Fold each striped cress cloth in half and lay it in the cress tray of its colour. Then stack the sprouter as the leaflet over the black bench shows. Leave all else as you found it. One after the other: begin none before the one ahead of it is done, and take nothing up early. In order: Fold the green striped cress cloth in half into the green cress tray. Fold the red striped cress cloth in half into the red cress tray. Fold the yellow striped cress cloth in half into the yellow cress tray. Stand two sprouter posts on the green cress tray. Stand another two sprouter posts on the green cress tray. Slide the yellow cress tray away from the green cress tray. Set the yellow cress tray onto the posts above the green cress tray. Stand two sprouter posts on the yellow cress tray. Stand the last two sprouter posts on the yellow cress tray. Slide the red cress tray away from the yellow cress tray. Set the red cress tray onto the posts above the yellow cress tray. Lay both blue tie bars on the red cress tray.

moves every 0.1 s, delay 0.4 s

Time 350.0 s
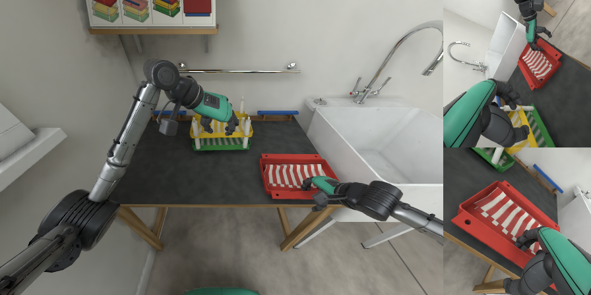C543 R581626316500600500500500600055t515512624i523582625m506582625r490540566l478539559e627561222 L501571344500591543400500501036t515479624i524428625m506428625r490460566l479461560e433582284 E500533

Ri500500499e489527488
R501500500e484536485
Re481536486
Re478536487
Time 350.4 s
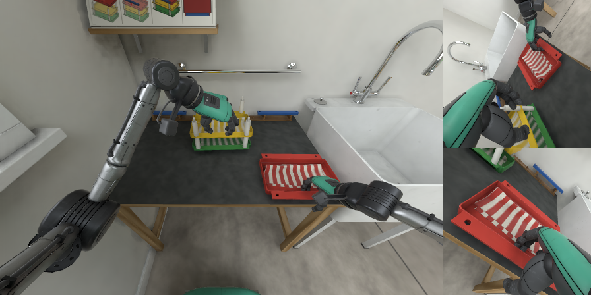C543 R581627316500600500500500600055t515512624i523582626m506582625r490540566l478539559e627561222 L501571344500591542400500501036t515479624i524428625m506428625r490460566l479461560e433582283 E500533

R500499499e475535488
Re473534490
R501500500e474530492
R501500500e482519496
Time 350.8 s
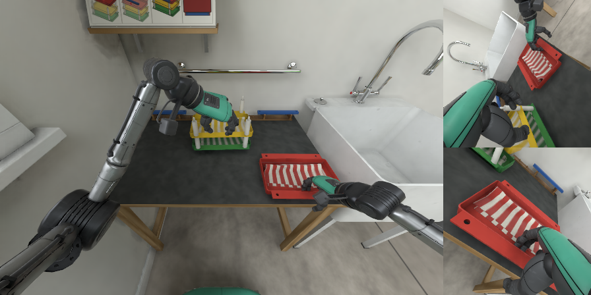C543 R581626316499600500500500600055t515512624i523582625m506582625r490540566l478539559e622573216 L501571344500591542400500501036t515479624i524428625m506428625r490460566l479461560e433582283 E500533

hold
hold
hold
R500495500 L504504500t500495500i500505500m500505500
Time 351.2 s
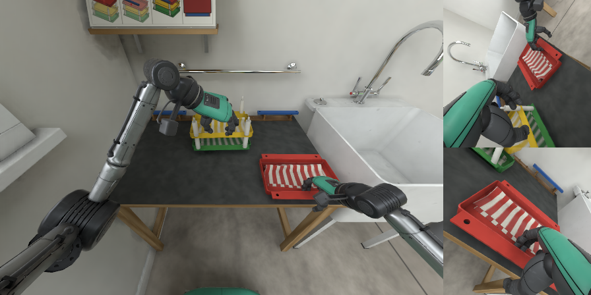C543 R581627316499600500500500600055t515512624i523582625m506582625r490540566l478539559e611586212 L501571344500591542400500501036t515479624i524428625m506428625r490460566l479461560e433582283 E500533

R500491501 L509508499
R500487502 L513512499t500495500i500505500m500505500
R499485502 L514513499i499502500m500501500l500500499
R500484502 L515514500t500493498i499504499m500503499r500500497l500500498
R500486503t500503500i500497500m500497500 L516514499t500499500i500501500m500501500r500500499l500499500e503503499
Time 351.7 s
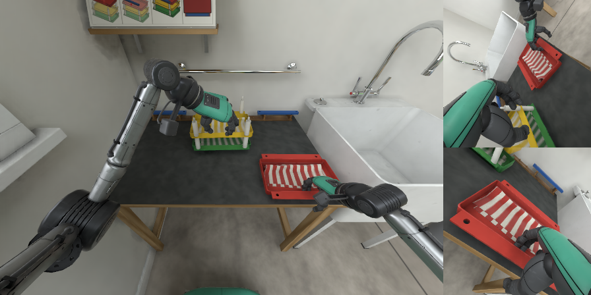C543 R581626316500600500500500600055t515512624i523582625m506582625r490540566l478539559e610588212 L501572344500591542400500501034t515478624i524429625m506429625r490460566l479461560e433582283 E500533

R500490503500498499500t500508500i500492500m500492500 L517514499r500500501l500500501e502502499
R500492504501495498500t500512500i500488500m500488500 L516514500e503502499
R500493504502491498500t500511500i500489500m500488500 L516513500i500499500r500500501e501500500
R500495504503489498500t500501500i500500501m500499500 L515513499e498497502
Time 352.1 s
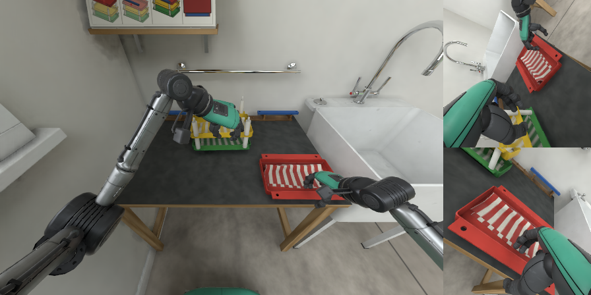C543 R581620317500600500500500600055t515512624i523582625m506582625r490540566l478539559e611587214 L507577344500591542400500501023t515472624i523434625m506433625r490460565l479461559e436584282 E500533

R500496504503488498500t501506499i500498500m500497499r500500499l501500499 L515512499e500498502
R501496505503488497500t500503500i500496500m500498500r500500501l500500501 L516513499e504500500
R501496505503488497500r500500501 L516512499e503499502
R501495506503488497500t500501500i500498500m500499500l500500501 L516512500e500495504
